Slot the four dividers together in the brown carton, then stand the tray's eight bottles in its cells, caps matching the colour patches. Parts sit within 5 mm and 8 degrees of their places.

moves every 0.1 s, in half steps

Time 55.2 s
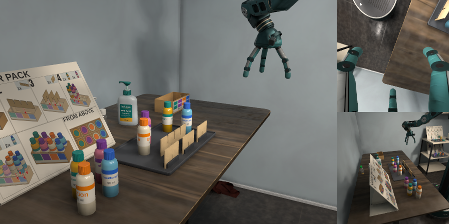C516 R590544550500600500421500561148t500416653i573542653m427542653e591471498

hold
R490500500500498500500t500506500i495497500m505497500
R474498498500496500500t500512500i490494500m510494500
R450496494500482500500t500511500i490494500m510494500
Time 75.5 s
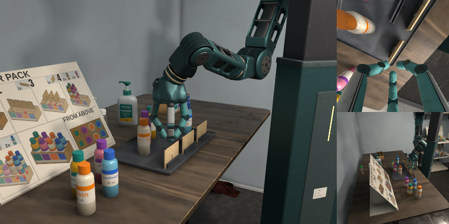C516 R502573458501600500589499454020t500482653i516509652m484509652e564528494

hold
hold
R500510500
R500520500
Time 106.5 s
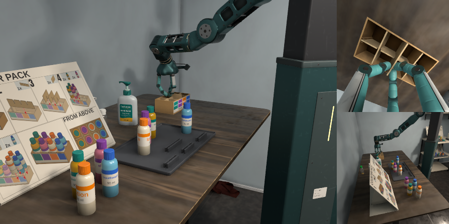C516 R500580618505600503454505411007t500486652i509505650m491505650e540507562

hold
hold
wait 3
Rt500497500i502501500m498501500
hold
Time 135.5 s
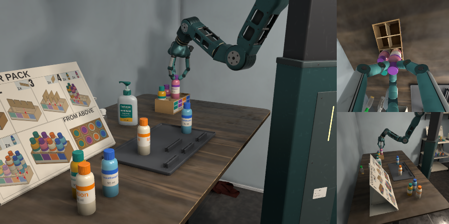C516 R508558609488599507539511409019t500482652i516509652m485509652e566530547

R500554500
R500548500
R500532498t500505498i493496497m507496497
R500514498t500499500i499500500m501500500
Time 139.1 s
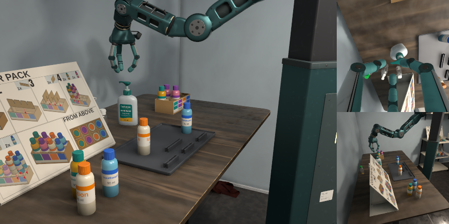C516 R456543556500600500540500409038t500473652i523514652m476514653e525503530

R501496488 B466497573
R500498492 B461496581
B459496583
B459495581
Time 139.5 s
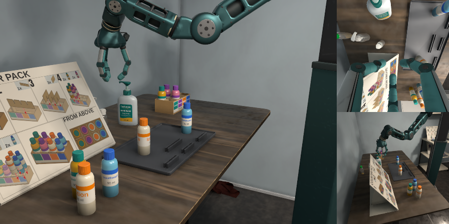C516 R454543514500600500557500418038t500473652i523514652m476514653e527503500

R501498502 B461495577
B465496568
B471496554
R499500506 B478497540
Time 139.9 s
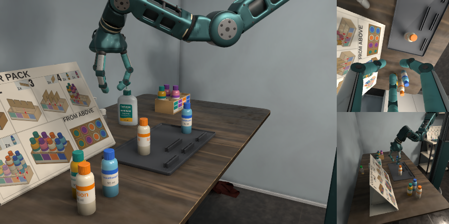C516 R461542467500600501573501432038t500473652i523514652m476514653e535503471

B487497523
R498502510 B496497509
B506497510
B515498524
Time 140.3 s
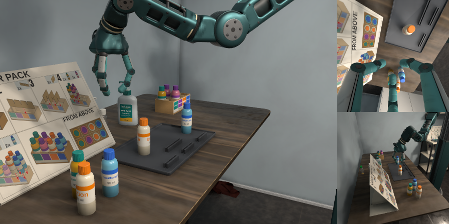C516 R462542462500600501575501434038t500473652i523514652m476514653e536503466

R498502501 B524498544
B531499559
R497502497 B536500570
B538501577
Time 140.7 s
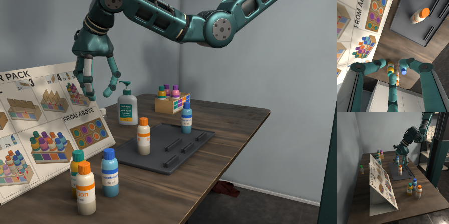C516 R454542445500600500585500448038t500473652i523514652m476514653e528503463

R500500498 B539501579
B537501575
B533501568
B526501557
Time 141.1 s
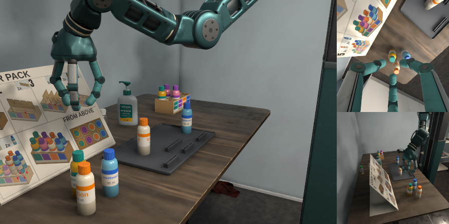C516 R449543424500600500594500465038t500473652i523514652m476514653e519503455

R502498500 B518500542
R502498500 B509500523
hold
R503498503
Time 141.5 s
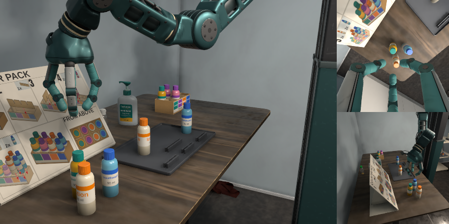C516 R451543417500600500596500471038t500473652i523514652m476514653e517503451

hold
hold
R496500501
hold
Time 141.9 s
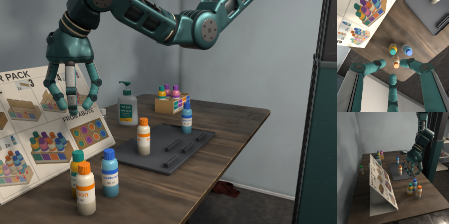C516 R450543418500600500595500470038t500473652i523514652m476514653e517503452

hold
hold
R502516500
R500536502
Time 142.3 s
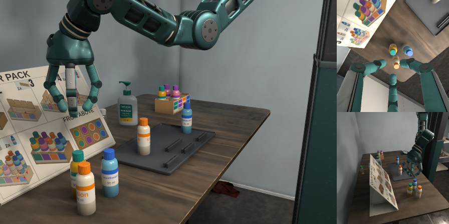C516 R450545418500600500595500470038t500473652i523514652m476514653e517504452

R501560504
R501572504
R501564504500502500500
R501544502
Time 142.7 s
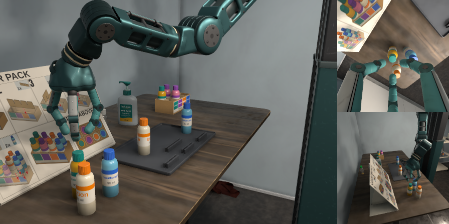C516 R450558419500600500595500469038t500473652i523514652m476514653e519507454

R501522502
R500506500
hold
hold
R500508500
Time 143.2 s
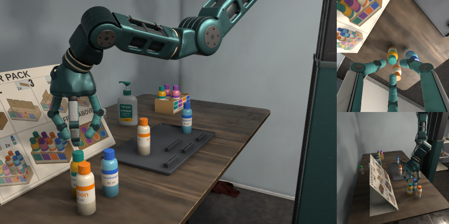C516 R450560419500600500595500469038t500473652i523514652m476514653e519507454

R500520500
R500534502
R500542502t500502500i498499500m503499500
R500536500t500504500i496498500m504497500
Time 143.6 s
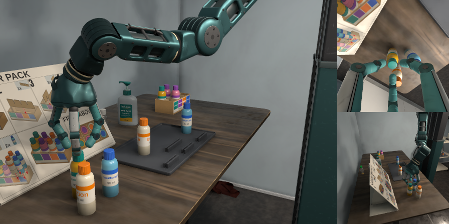C516 R450567419500600500595500469037t500473652i523513652m477513653e519507454

R500526500
R500514500t500504500i496498500m505497500
Rt500504500i496498500m505497500
R500500500t500504500i496498500
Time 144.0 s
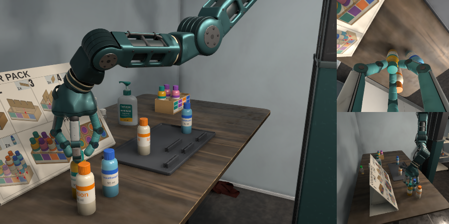C516 R450571419500600500595500469026t500478652i519511652m482510653e519507454

Rt500504500i496498500m505497500
Rt500502500i496498500m501500499
Rt500501500i499500500m501499499
R501498502t500504498i495497497m507496496
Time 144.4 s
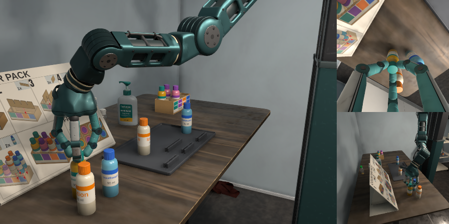C516 R450570419500600500595500469022t500480653i516509653m484510653e519507454

R504492516t500508496i490495494m512493494
R508484533i491495495m511494495
R518478562498504500500
R524474586498508500500t500507497
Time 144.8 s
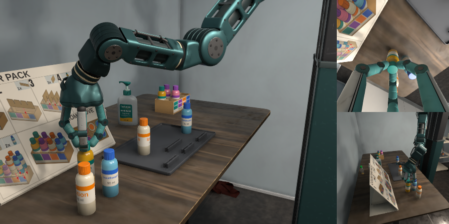C516 R452568426500600500595500468020t500481652i515509652m485509652e523514460

R529474598500514500500t500508497i490494496m511493495
R530476602502518500500t500509496i489494494m512493494
R530478604502520499500t500510496i488493494m513492493
R530478604500522498500
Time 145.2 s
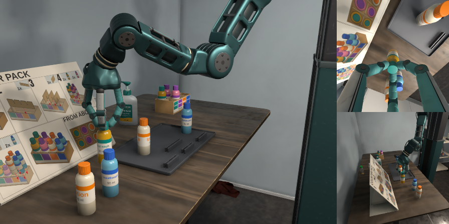C516 R459562448499600500590500457019t500481652i515509652m485509652e530524472

R529480606500522498500m513492493
R529482606500520498500m513492493
R529480606502520500500
R531480607502522500500
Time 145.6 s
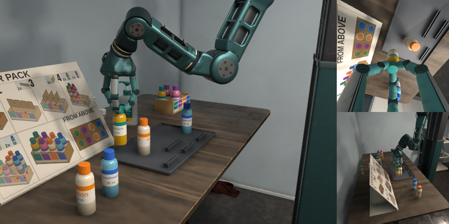C516 R467557475499600499581500441019t500481652i515509652m485509652e536530482

R531482607502522499500
R530482604500520498500
R528482604500520500500
R529484606502522500500
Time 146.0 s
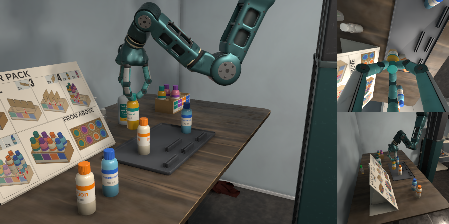C516 R473554495499600499572500430019t500481652i515509652m485509652e541532490

R529482606502522499500
R530482604500520498500
R530482604500520500500
R530484604502520500500
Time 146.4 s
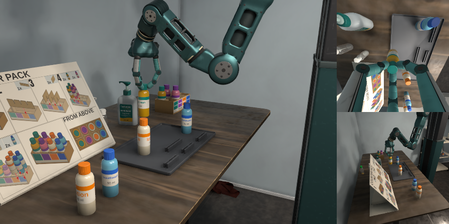C516 R480550521499600499558500419019t500481652i515509652m485509652e542533498

R531484607502522499500
R531482607502522499500
R530482604502520500500
R530484604502520500500
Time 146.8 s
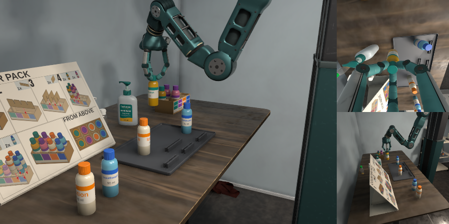C516 R487546544499600500545500410019t500481652i515509652m485509652e541532507

R530484604500520500500
R531482607500522498500
R529482606502522499500
R529484606502520500500
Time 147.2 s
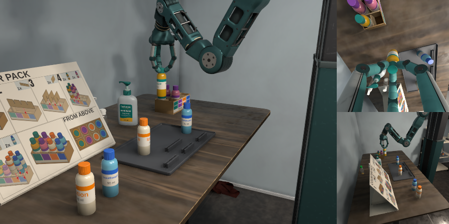C516 R494543567500600499529499404019t500481652i515509652m485509652e539528518

R530484604502520500500
R530482602502520500500
R530482602502516500500t500510495i488492493m512491493
R528484596502512500500i488492493m512491493
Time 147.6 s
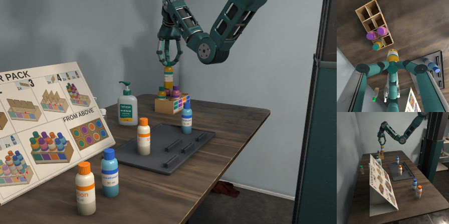C516 R501540590499600499517500401019t500481652i515509652m485509652e538523531

R521488571i488492493m512491493
R513492547i488492493m512491493
R505496522i489492494m512491493
Ri489492494m512491493
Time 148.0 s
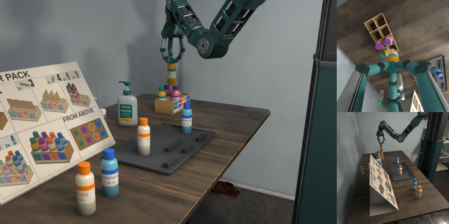C516 R504538599499600500515500401019t500481652i515509652m485509652e539519538

R500498500i489492494m512491493
R500498500500502500500i489492494m512491493
Ri489492494m512491493
Ri489492494m512491493
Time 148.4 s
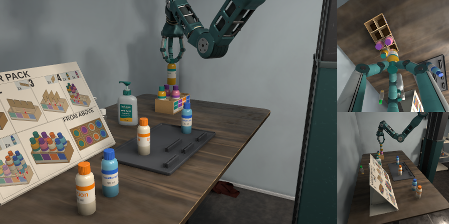C516 R504538599499600500514500401019t500481652i515509652m485509652e538519538

R500502498i489492494m512491493
R499516498i489492494m512491493
R499534498502500500500i489492494m512491493
R499552498i489492493m512491493
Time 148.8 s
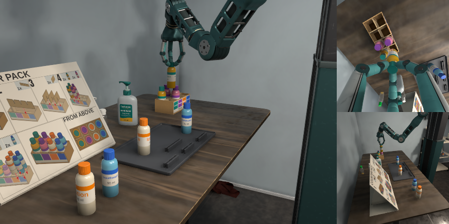C516 R503543599499600501514501401019t500481652i515509652m485509652e539520537

R500566498i489492493m512491493
R500558500i489492494m512491493
R500542500i489492494m512491493
R500532500i489492494m512491493
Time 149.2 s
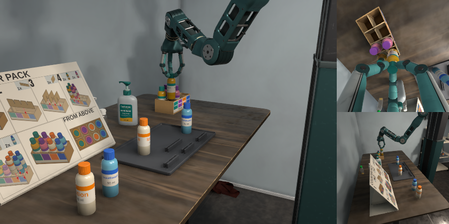C516 R503555599499600500514500401019t500481652i515509652m485509652e542523533

R500530500i489492494m512491493
R500542500i489492494m512491493
R500554500i489492494m512491493
R500552498i489492494m512491493
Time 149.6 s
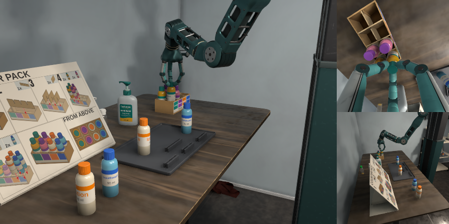C516 R503565599499600500514500401019t500481652i515509652m485509652e544525530

R500540500t500508497i491494496m509493495
R500524500t500503499i497498499m503498499
Rt500499500i501500500m499500500
Rt500499500m499501500
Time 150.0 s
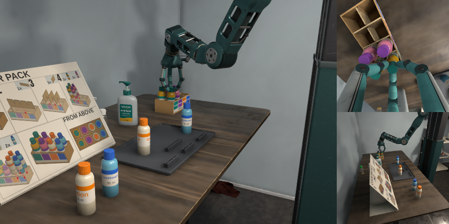C516 R503569599499600500514501401021t500480652i516509652m484509653e545526529

Rt500498500i501501500m499501500
Rt500498499i502501499m498501499
Rt500497499i503502499m497502499
Rt500498500i503502500m497502500
R500494500m496502501
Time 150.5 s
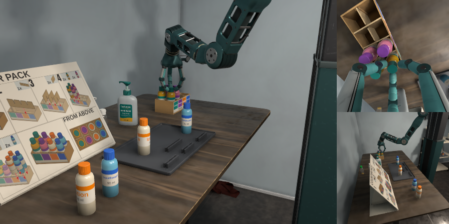C516 R503569599499600501514501401029t500476652i519511652m481511652e545526529

R500478498t500499501i502501501
R498466491t500497501i504502501m496502500
R495464472
R489468444500498500500
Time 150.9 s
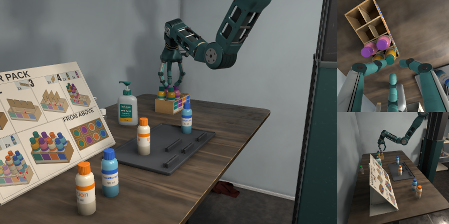C516 R502562594499600501514501401036t500474653i523513652m477513652e544526529

R484478416500494500500
R480490398498490500500t500499500
R479496392498488500500
R479500392499488498500
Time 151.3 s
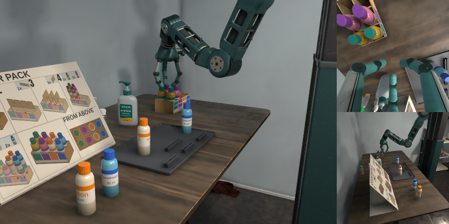C516 R498560572499600501522501402037t500473653i523513653m477514652e546531517

R478502391498486500500
R478502391498486500500
R480500390498486500500
R478500391498486500500
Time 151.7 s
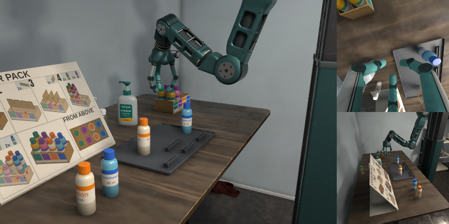C516 R493560548499600501532501405038t500473653i523513653m477514652e550535506

R478500391498486500500
R479500392498486500500
R479500392498486500500
R478500391498486500500
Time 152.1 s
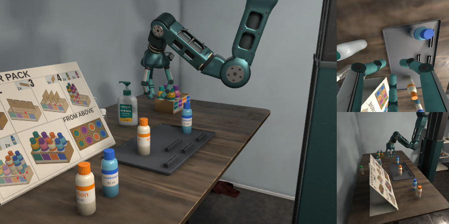C516 R488560524500600501542501409038t500473653i523513653m477514652e552536499

R478500391498486500500
R479502392498488500500
R478502391498486500500
R478500391500486500500
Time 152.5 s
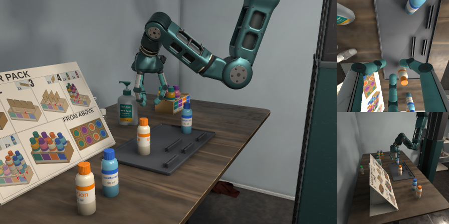C516 R483560500500600501551501414038t500473653i523513653m477514652e550535493

R478498391500486500500
R478500391498486500500
R478500391498486500500
R479500392498486500500
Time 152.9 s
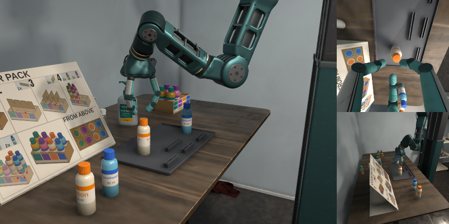C516 R478560476500600501560501420038t500473653i523513653m477514652e544533485

R479500392498486500500
R478500391498486500500
R478498391498486500500
R479498392498486501500
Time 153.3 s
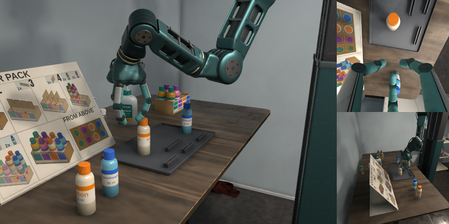C516 R473560452500600501568500427038t500473653i523513653m477514652e537528474

R479500392498488501500
R479500394498488500500
R480500398500490500500
R481498409500492502500
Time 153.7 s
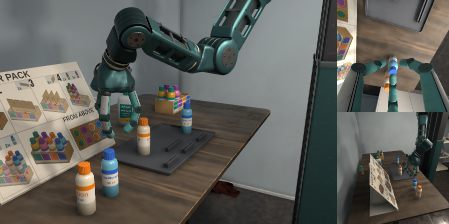C516 R469560429500600501574501433038t500473653i523513653m476514652e531520460

R488498433
R492500459
R496500483498500500500
hold
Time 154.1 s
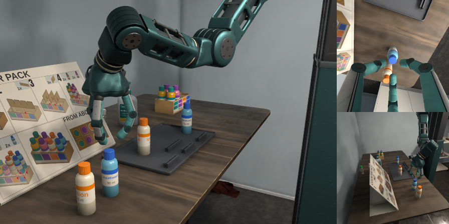C516 R467560421500600500575500433038t500473653i523513653m476514652e528514454

hold
hold
hold
R500510502
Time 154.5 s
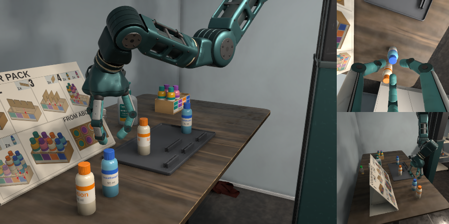C516 R467560421500600500575500433038t500473653i523513653m476514652e528514454

R500522502
R501534502
R500542502t500504500i497498500m502499500
R500536500t500506500i495497500m504498500
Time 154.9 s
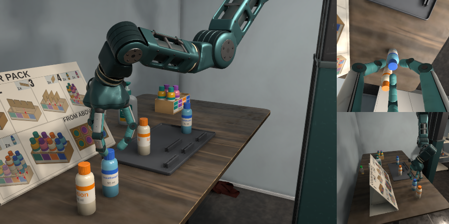C516 R467568422500600500575500433035t500475653i522513653m477513652e528515455

R500526500
R500514500t500506500i495497500m504498500
Rt500506500i495497500m504498500
R500500500t500506500i495497500m504498500
